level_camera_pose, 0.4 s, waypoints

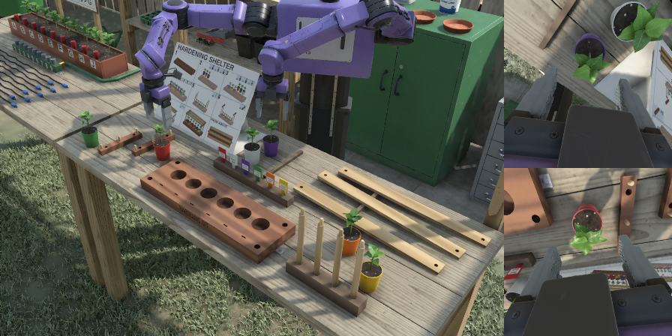R -312 852 1471, 1 100 0, -75 1 67, 78. L 63 853 1496, 0 100 0, -98 0 21, 78. Base. Camera 1008, 0 58 81, 100 1 0
R422713618501600500425501567078 L516713624500600500402500521078 B500500500

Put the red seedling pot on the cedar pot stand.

R422736617501600500425500567078
